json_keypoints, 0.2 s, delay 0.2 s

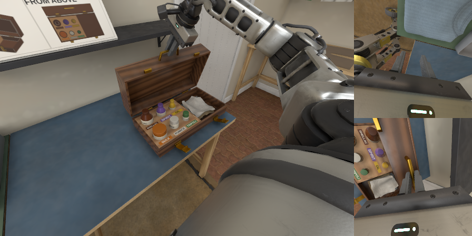R 545 -386 310, 54 12 -83, 84 -1 54, 10. L 288 366 191, -1 -34 -94, 100 0 -1, 39. Base. Head -40 45. Camera 102 -52 499, 54 -45 -71, -64 -77 0
{"right": {"points": [480.4, -400.4, 410.1, 532.3, -385.7, 301.9, 557.4, -385.9, 318.0]}, "left": {"points": [288.6, 406.5, 303.7, 317.4, 366.0, 190.5, 258.2, 365.9, 191.0]}, "base": [0.0, 0.0, 0.000], "head": [-0.698, 0.786]}

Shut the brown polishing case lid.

{"right": {"points": [458.2, -401.8, 406.0, 510.8, -386.9, 298.4, 533.4, -387.0, 312.8]}, "left": {"points": [288.6, 406.1, 303.9, 317.4, 365.7, 190.8, 258.3, 365.6, 191.2]}, "base": [-0.2, 0.0, 0.000]}
